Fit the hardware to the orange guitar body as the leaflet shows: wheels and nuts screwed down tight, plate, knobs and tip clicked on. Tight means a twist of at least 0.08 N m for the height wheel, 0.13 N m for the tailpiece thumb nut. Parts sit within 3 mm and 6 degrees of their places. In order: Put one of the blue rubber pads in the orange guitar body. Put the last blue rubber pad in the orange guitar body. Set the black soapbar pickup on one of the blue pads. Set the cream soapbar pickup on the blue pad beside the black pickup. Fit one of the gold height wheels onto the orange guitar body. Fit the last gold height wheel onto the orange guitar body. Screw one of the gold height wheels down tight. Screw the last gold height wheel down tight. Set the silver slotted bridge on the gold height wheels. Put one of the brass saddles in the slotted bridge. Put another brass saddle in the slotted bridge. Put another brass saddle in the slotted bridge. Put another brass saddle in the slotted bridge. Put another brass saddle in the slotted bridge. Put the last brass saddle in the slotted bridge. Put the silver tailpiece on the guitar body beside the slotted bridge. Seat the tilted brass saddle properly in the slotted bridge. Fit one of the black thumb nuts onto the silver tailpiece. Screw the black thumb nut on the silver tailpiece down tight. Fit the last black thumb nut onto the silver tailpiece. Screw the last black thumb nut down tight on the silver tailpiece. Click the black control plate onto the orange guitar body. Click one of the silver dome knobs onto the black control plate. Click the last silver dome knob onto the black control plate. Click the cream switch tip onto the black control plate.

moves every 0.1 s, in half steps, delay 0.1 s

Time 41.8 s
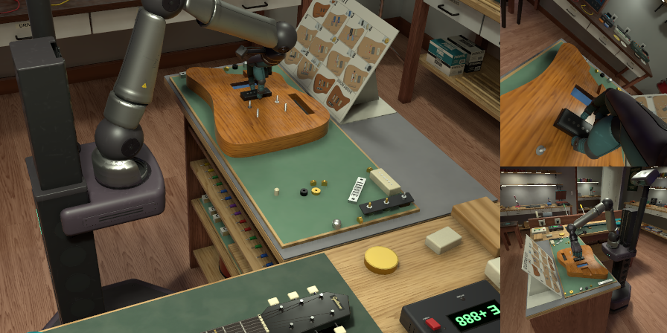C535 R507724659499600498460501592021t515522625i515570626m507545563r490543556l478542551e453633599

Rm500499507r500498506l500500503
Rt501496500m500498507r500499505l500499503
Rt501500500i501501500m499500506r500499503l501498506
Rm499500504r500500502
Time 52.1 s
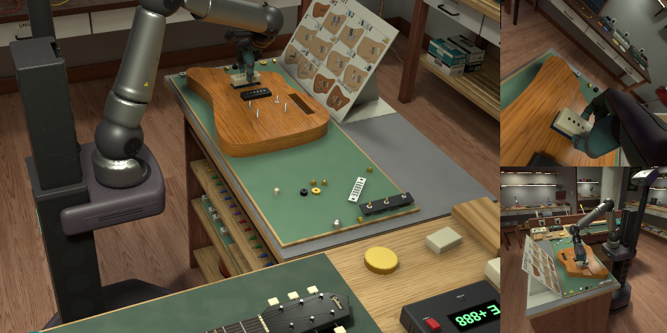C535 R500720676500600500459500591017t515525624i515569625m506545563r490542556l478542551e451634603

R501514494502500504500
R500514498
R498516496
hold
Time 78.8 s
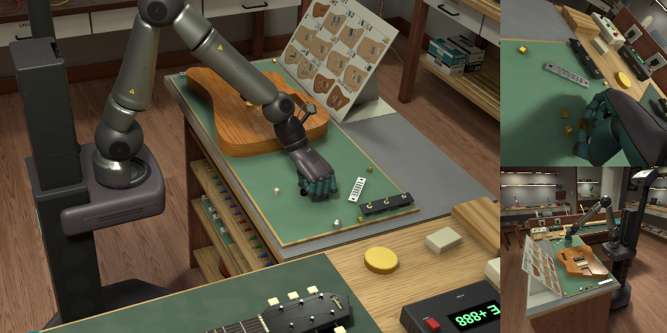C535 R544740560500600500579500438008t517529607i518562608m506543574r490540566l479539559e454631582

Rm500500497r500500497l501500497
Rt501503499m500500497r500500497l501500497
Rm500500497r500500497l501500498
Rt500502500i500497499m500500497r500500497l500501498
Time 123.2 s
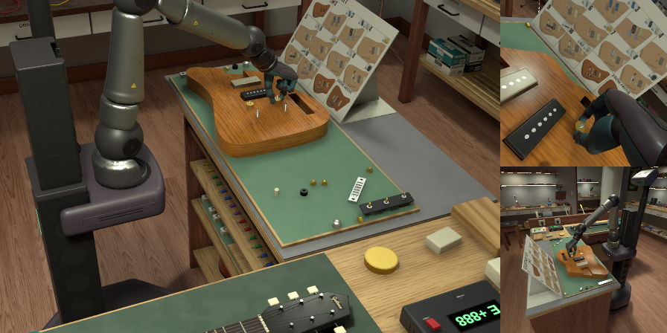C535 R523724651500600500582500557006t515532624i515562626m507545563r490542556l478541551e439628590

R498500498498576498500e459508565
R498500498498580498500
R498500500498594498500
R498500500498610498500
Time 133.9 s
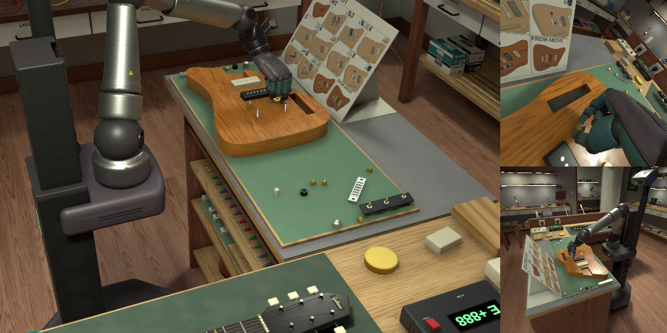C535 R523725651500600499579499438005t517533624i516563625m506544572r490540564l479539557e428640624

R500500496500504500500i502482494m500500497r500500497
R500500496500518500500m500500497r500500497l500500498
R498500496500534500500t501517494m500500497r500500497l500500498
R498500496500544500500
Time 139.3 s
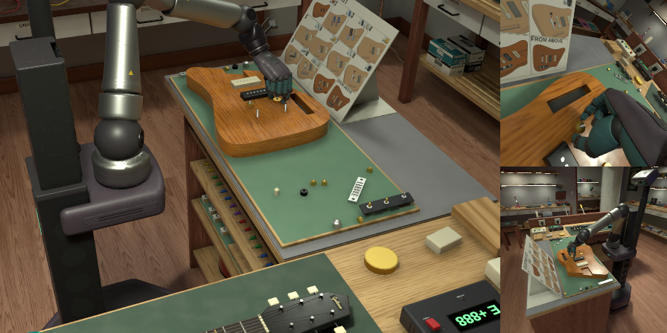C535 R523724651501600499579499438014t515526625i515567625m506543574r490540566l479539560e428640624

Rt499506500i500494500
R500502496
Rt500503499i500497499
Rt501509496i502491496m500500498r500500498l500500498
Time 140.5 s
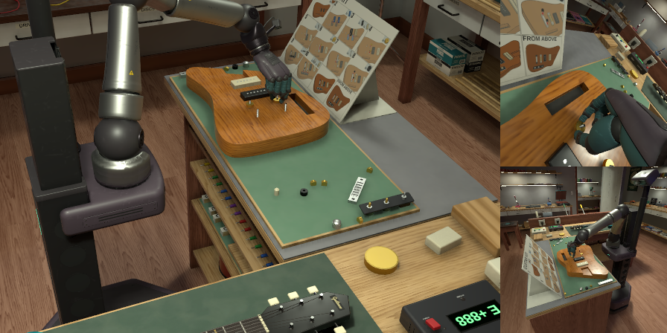C535 R523725651501600499571499430005t514532624i516562625m507544568r490540560l479540554e429642627

R500500496500550500500
R500500496500550500500t507518494m500500497l500501498
R497500494500550500500
R495500495500540500500m500501498r499501499l500501499
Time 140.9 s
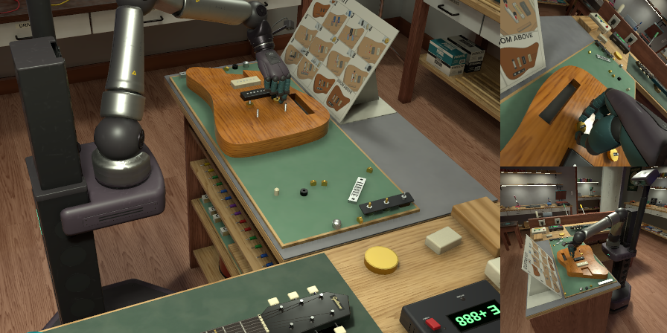C535 R523725651501600499549499413005t514532624i517561625m507544565r490541557l479540552e432647633

hold
hold
R498500496500504500500r500502499l500501500
hold
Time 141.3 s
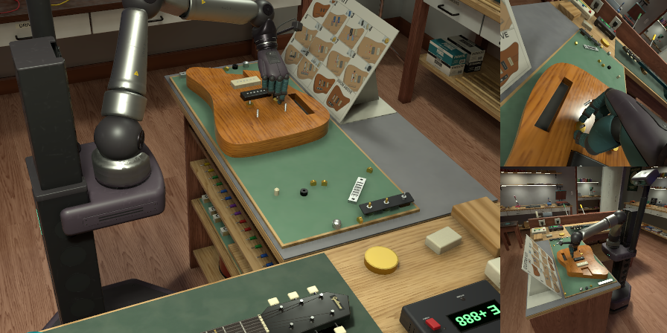C535 R523725651501600499534499406006t515532624i516561625m507545563r490542557l478541551e435650636

hold
R500500498500516500500
R500500498500530500500
R500500498500540500500
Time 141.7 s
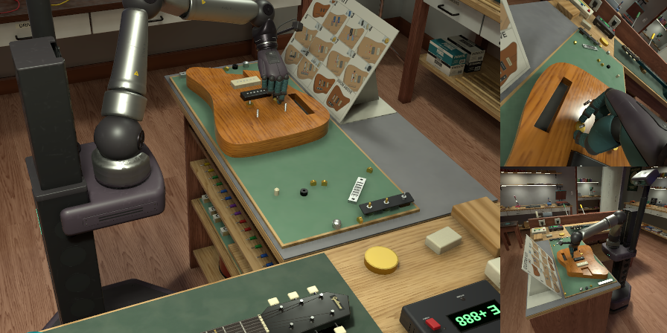C535 R523725650501600499531499405006t515532624i516561625m507545563r490543556l478542551e435650637

R498500496500542500500
R498500496500530500500
Rt508518494
hold
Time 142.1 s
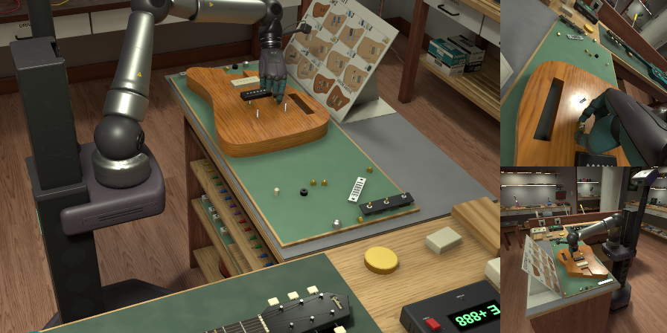C535 R523725650501600499510499400006t513532624i516561625m507545563r490543556l478542551e439654640

hold
R498500498500514500500
R496500498500526500500
R496500498500536500500t509518494i501485495
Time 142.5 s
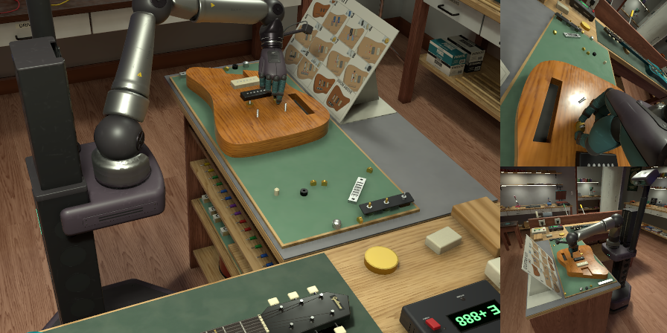C535 R523725650501600499506499400006t513532624i516561625m507545563r490543556l478542551e440655640

R498500498500536500500
R502500498500528500500
hold
hold
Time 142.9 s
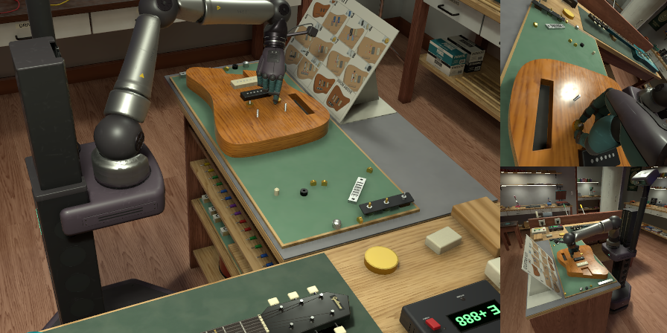C535 R522725651500600499487499401005t514533624i515562625m507545563r490543556l478542551e444658642

hold
Rt506513496i502488496
Rt502504499i500496499
Rt500499500i500501500
Rt500497500i500503500
Rt501497500i500504500
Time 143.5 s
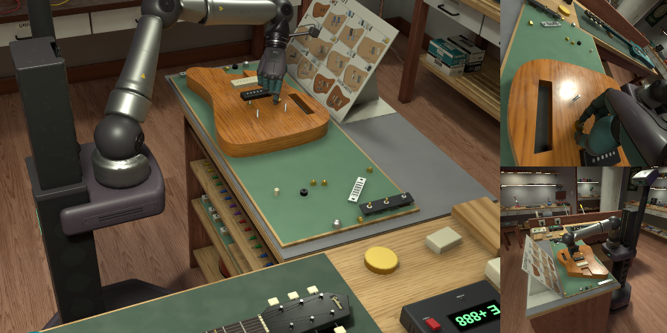C535 R522725651500600499484499401008t513531624i515563625m507545563r490543556l478542551e445659642

hold
R500500496
Rt502498500
R498498496500498500500
R493488495500490500500
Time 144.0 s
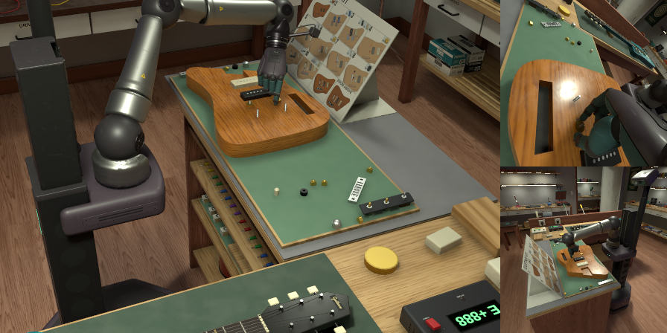C535 R522725650500600499484499401011t514529623i515566625m507545563r490543556l478542551e445659642

R487478491500476500500
R483472492502450500500m500499503r500499502l500499501
R483476490502426500500t500499501m500499506r500500503l500500503
R483484492500406500500m500498507r500499504l500499504
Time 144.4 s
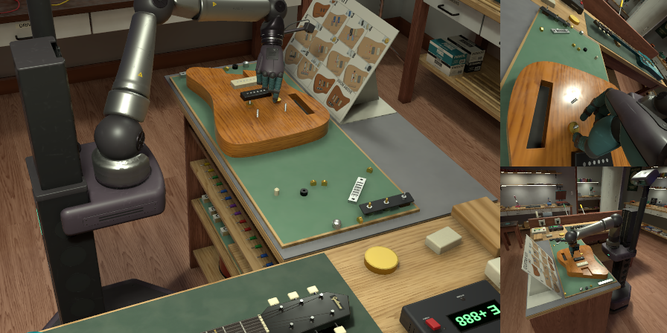C535 R521722650500600499502499400012t515528624i515567625m507544564r490543557l478541552e441655640

R485488492500398500500m500498504r500496505
R485490492500394498500m500499504r500498506l501497504
R485490492500392498500l501498503
R485492492500392498500r500501503l501499503
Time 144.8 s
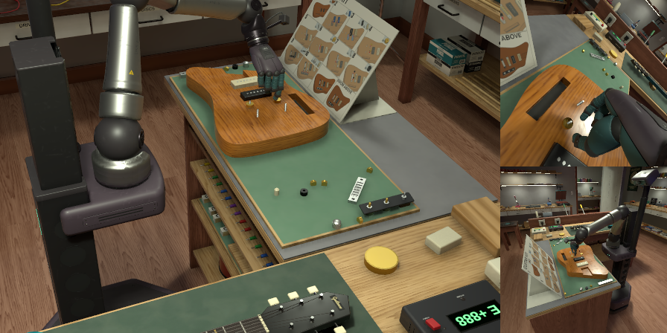C535 R518720648500600500557500418012t515527624i515567625m507542571r490540564l478539557e429643628

R485494492500392500500m499501502r500500502
R485494492500392500500
R485494492500394500500l500500501
R485494494500394498500m500501501
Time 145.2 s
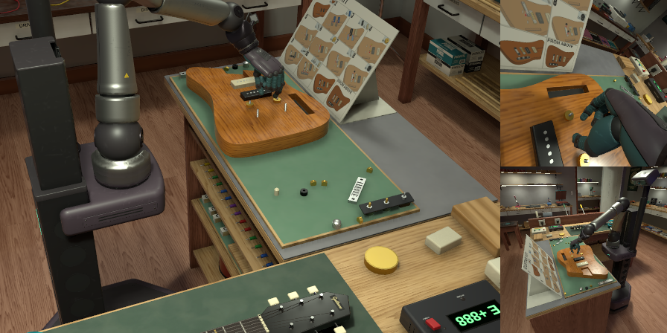C535 R516719647500600500595500468013t515527624i515567625m506543573r490540566l479539559e424632608

R485496494502396500500m500501501
R487496493502406500500
R491494493502418500500
R493494493502426500500
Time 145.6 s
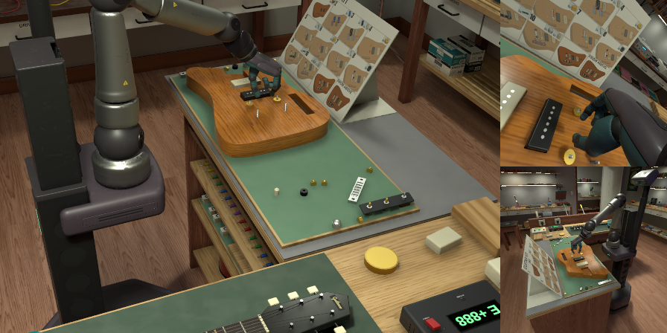C535 R514718647500600500596500527013t515527624i515567625m506544574r490540566l478539560e426627589

R493496493502432500500
R493496493502434500500e511498476
R491496495500434498500e514500484
R491496493500430500500
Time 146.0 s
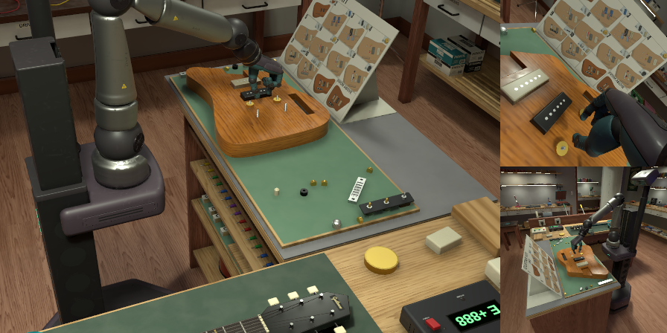C535 R512718646500600500579500562013t515527624i515567625m506544574r490540566l478539560e427626583

R491494495502422500500
R491496495502418500500
R490494497502408500500
R487496495502400500500
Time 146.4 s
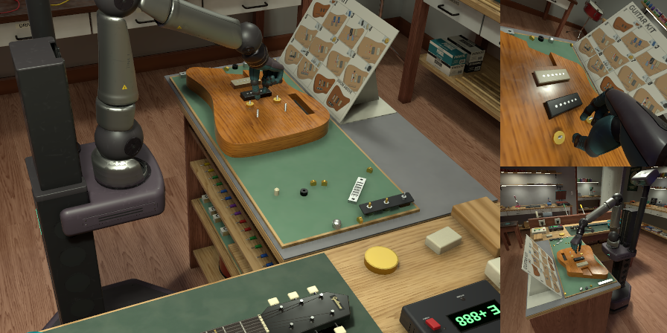C535 R511717645500600500544500590013t515527624i515567625m506544574r490540566l478539560e431626583

R487496493502394500500
R487498491502392502500
R485498490500392502500
R485500490500392502500
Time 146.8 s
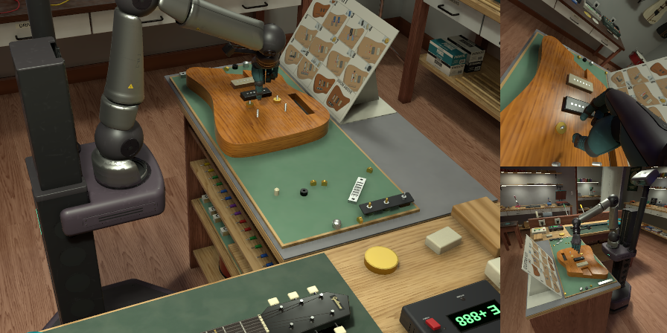C535 R509717645501600501485499599013t515527624i515567625m506544574r490540566l478539560e440628589

R483500490500392502500
R483502490500392502500e564528543
R483502490498394502500
R482506488498400500500
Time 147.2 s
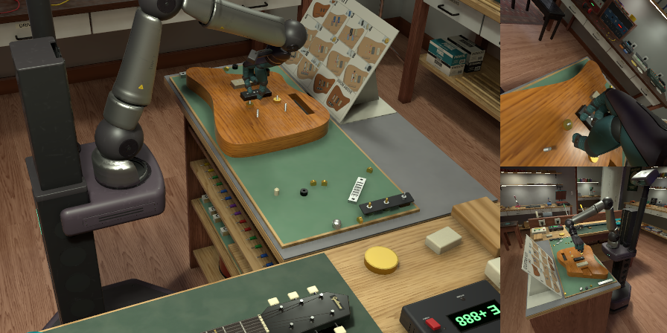C535 R506717644500600502430499571013t515527624i515567625m506544574r490540566l478539560e452632595

R483510490498416500500
R485512492498436500500
R489510493498462500500
hold
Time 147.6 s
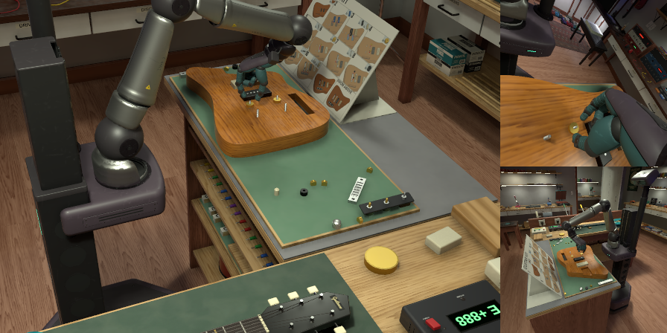C535 R504719642500600501405499531013t515527624i515567625m506544574r490540566l478539560e458636600

hold
hold
hold
R500518498
R500534500
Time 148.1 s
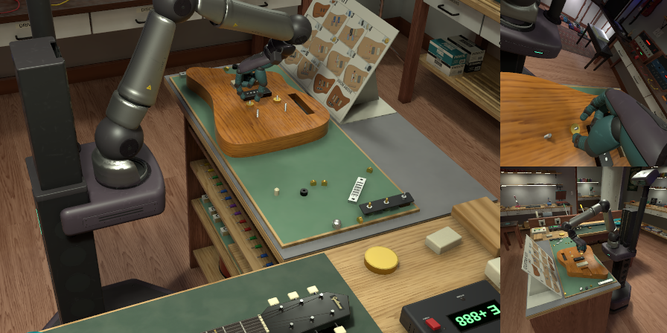C535 R503719642499600500404499527013t515527624i515567625m506544574r490540566l478539560e459636601

R500534500
R500520500500498500500
hold
hold
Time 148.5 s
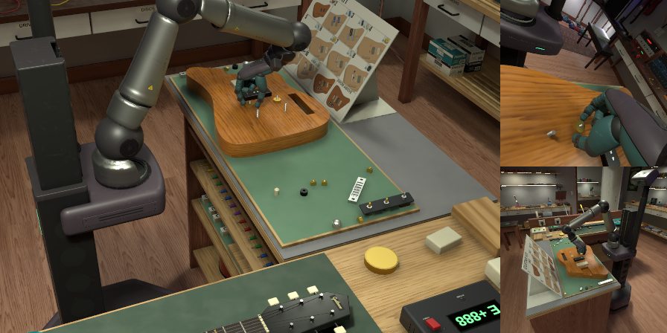C535 R504724642499600500404499527013t515527624i515567625m506544574r490540566l478539560e461637602

R500498498500500500500
hold
Rt500505500i500496500
R498498496
Rt500505500i500496500
Rt500500499i500495500
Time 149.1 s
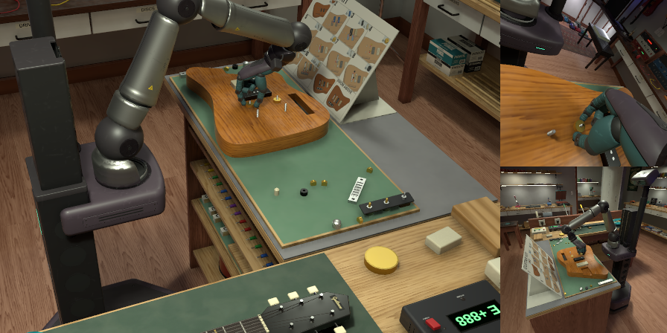C535 R504724642499600500404499527009t515530625i515564625m506544574r490540566l478539560e461637602

Rt501503499i500497499
Rt501508498i501494498m500500498r500500497l501501498
R500498498500524500500t501509498i501494498m500500497
R500498498500566500500t501509498m500500497r500500497l501500497
R500498496500606500500i501494498m500500497r500500497l500500498
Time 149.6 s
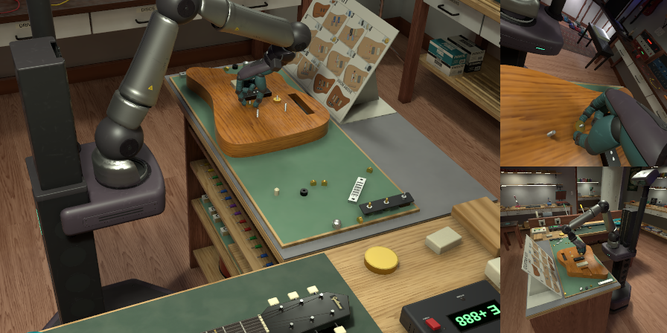C535 R504724642499600500404499529007t515531624i516563625m506544572r490540564l479539558e460637601

R498498496500626500500i501493498m500500497r500500497l500500498e429462458
R498498498500634500500t502509498m500500497r500500497l501501498
R498498498502636498500m500500497r500500497l501501498
R500498498502636498500t503509498m500500497l500501498
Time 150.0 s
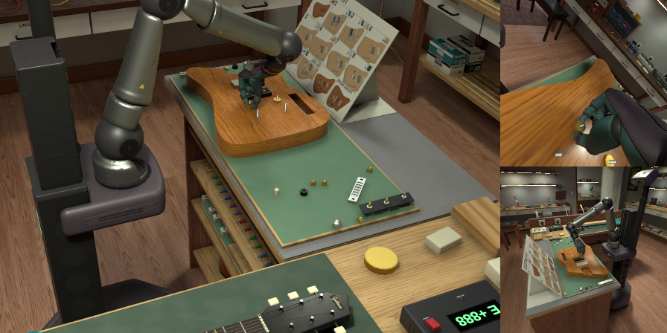C535 R504724642499600500442500581007t513531624i516562625m506544569r490540561l479540555e451632595

R498498496502636498500m500500497r500501497l500500498
R498498498502626500500
R498498498502606498500m500500497l500501498
R498498498500588498500
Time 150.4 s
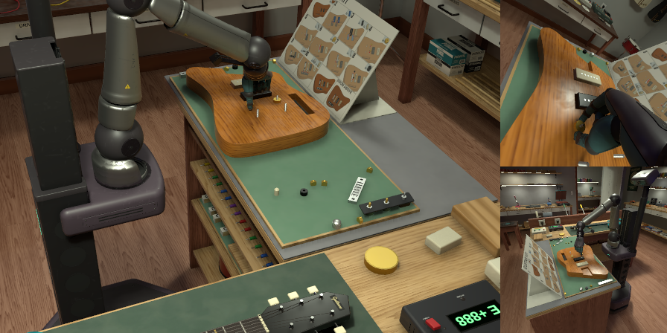C535 R504724642499600500516500599007t514531624i516562625m506544565r490541558l479540553e434627585

R498498498500578498500t503509498m500501498r499501499
R498498498500570498500
R498498500500560498500
R498498500500554498500t503507498r500501499
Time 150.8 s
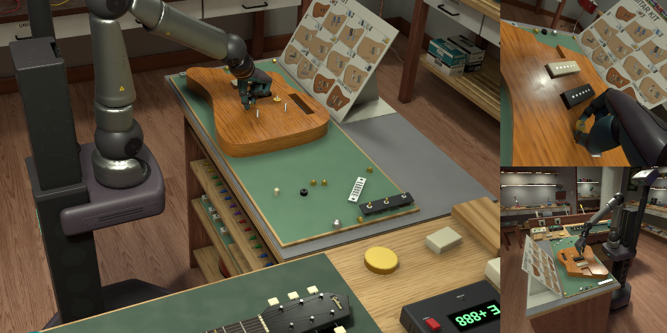C535 R504724642500600500561500579006t514532624i516563625m506545562r490542556l478541551e426626578

R500498500500550498500
R500498500500550498500
R498500500500554498500
R500498500500558500500
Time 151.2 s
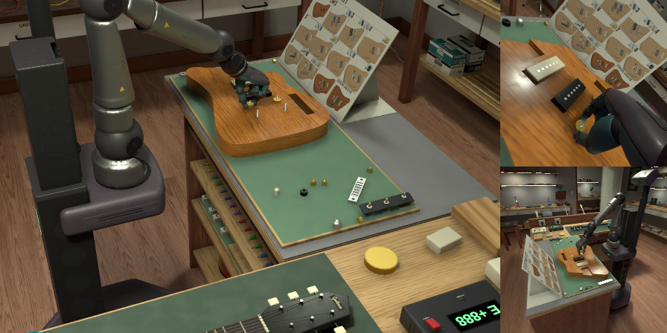C535 R503724642500600500582500557007t515532624i516563625m506545562r490542556l478542551e424626576

R500498500500562498500
R500498500500564498500
R502498500500576498500
R502498500498598498500
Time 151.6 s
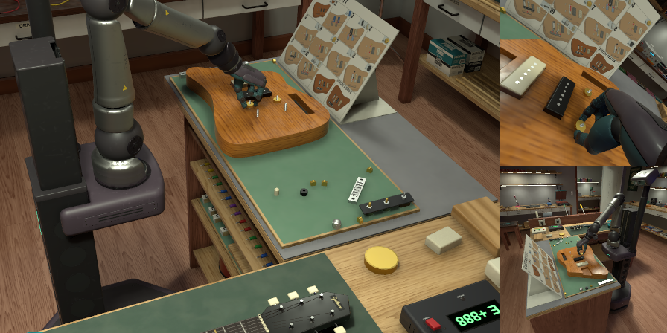C535 R503724642500600500597500526007t515532624i516563625m506545562r490543556l478542551e425626578

R502498500498618500500
R500498500498630498500
R500498500498636498500
R498498500498636498500e550530613
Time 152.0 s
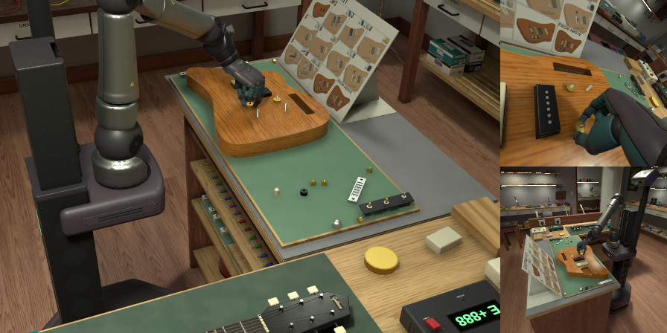C535 R504724642500600500594500465007t515531624i516562625m506545562r490543556l478542551e432627588

R500498500498636500500t503509497i500494498r500501500
R498498498500636500500
R498498498500616502500
R498498498498574502500
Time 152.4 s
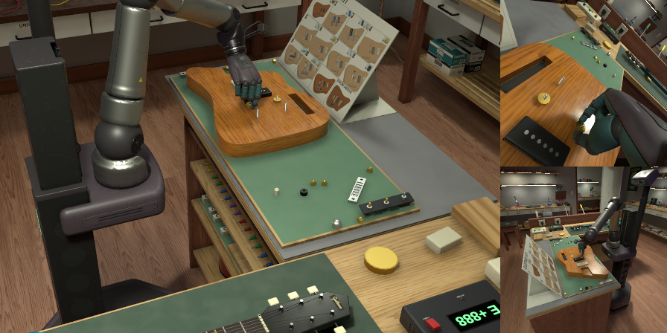C535 R504724642501600499540499408007t515531624i515562625m506545562r490543556l478542551e440632606

R500498498498534502500
hold
Rt502507499i500495499
Rt502504500i500497500m500500502r500499501l500500501
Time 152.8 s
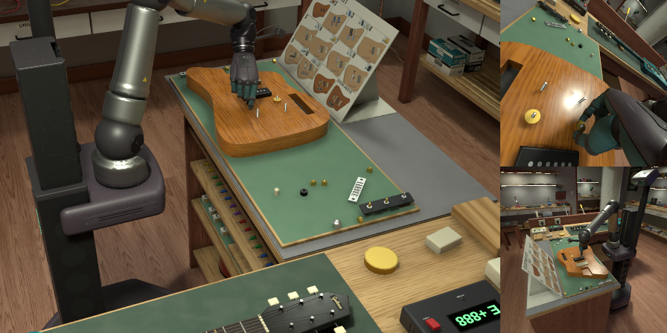C535 R503724642500600498509498400007t515532624i515562625m506545562r490543556l478542551e444635612

Rm500499503r500499502l500499502
Rt502504499i500497499m500499504r500499503l501499502
R498498498502480500500t501502499i500498499m500500501r500500501l500500501
R500496498502440500500t500501500i500500499m500500498r500501498l500501499
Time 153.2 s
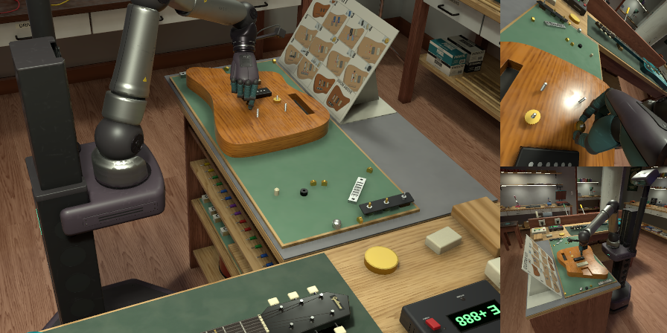C535 R504724642500600498509498400007t516531624i515563625m506544566r490542558l478541553e444635612

R498492496502400500500t500498500i500502500m500500498r500500498
R498494496500374500500t500496500i500504500m500500498r500500499
R498496496500366500500m500501499
R498498498500364500500
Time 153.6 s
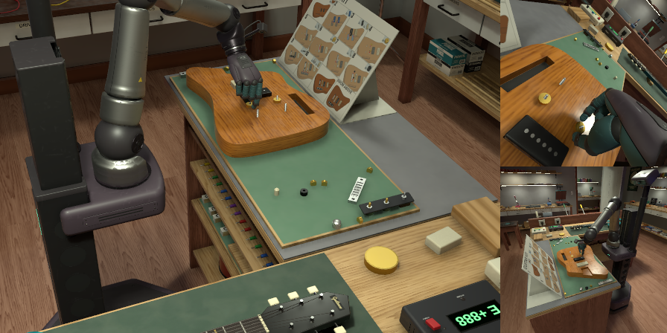C535 R504724642500600500560499420012t516528624i515566625m506544563r490542557l478542552e438631603

R498498498500364500500m500500504r500499502l500500501
R498498498500364500500t500499500m500498507r500499504l501498505
R498498498500374500500m500498508
R498498498502396498500m500500505l500499502
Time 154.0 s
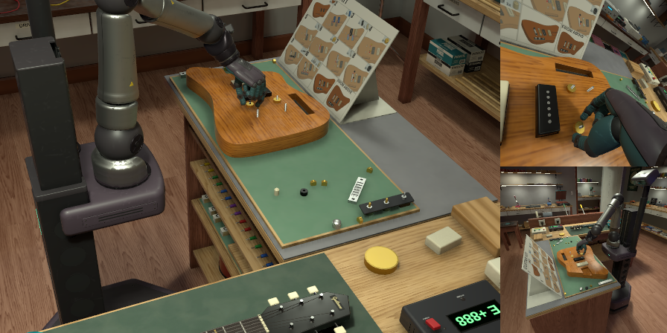C535 R504724642500600499599500487014t515527624i515568625m507543568r490541560l478540555e430626586

R498498498502416500500i500499500m500501504r500498504l500500502
R498500498502428500500m500500502
R500498498502434500500m500500502
R502498496502440500500r500500502l500500502
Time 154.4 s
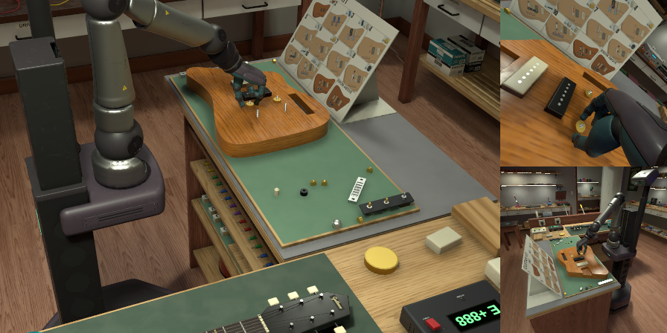C535 R503724642500600499593501537014t515526624i515567625m507543573r490539564l478540558e425626577

R502496498502444500500
R502498498502448500500r500501501
R500498500502448500500m500500501l501499501
R500500498502446500500
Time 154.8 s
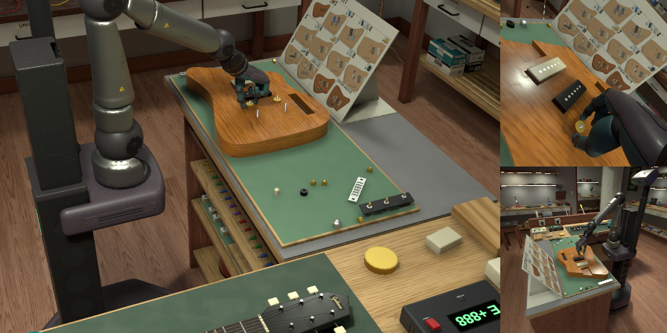C535 R503724642500600500576500565014t515526624i515567625m507543573r490540566l478540559e424626576

R500498498502438500500
R500498500502432500500
R500496500502426500500
R500496500502414500500
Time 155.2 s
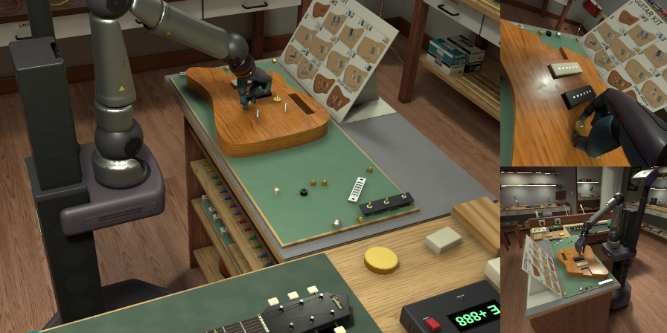C535 R503724642500600500549500587014t515526624i515567625m507543574r490540566l479539560e427626579

R500498500502394500500e567512558
R500500500502378500500
R502500500502368500500
R500500498502364502500
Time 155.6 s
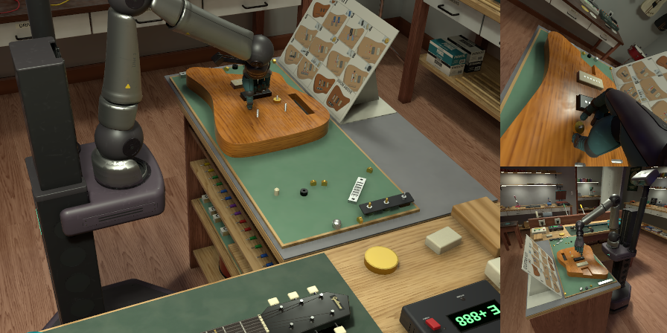C535 R503723643500600500489500599014t515526624i515567625m507543574r490540566l479539560e437627588

R500502496500364502500
R498504496500364502500
R498504496498364502500e575544557
R498502496498388502500
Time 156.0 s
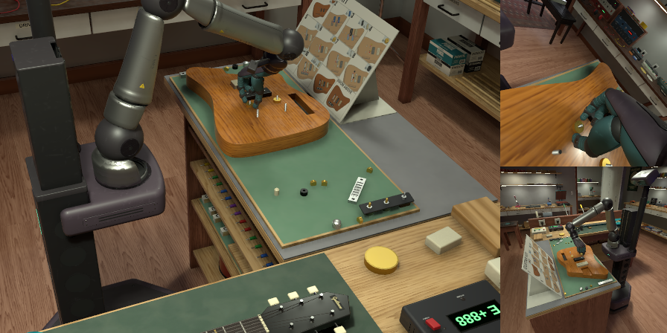C535 R504724643500600501422499562014t515526624i515567625m507543574r490540566l479539560e453633598

R500502498498430502500
hold
hold
hold
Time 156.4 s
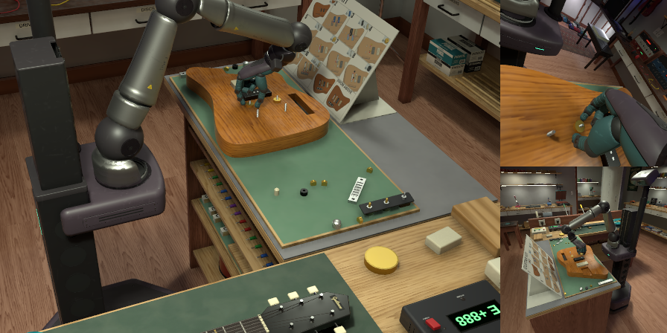C535 R504724642499600500404499527014t515526624i515567625m507543574r490540566l479539560e460638604

hold
Rt500505500i500496500
hold
Ri500495500
Rt499504500i500495500
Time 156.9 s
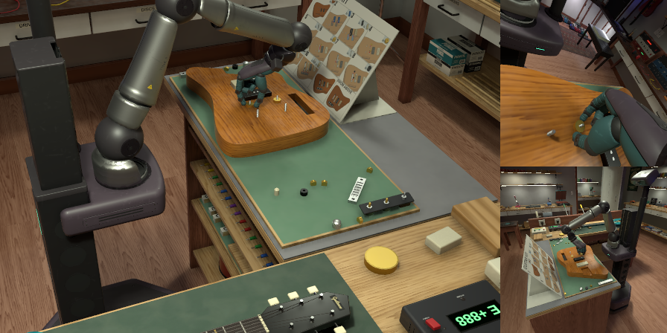C535 R504724642499600500404499526009t516530624i515565625m507543574r490540566l479539560e460638604

Rt500502499i500498499
Rt500506498i501494498m500500498r500500498l500501498
Rt501508497i501492497m500500497r500500497l501500497
Rm500500497l501500497
R498498496500522498500m500500497r500500497l501500497
R498498496500564498500m500500497r500500497
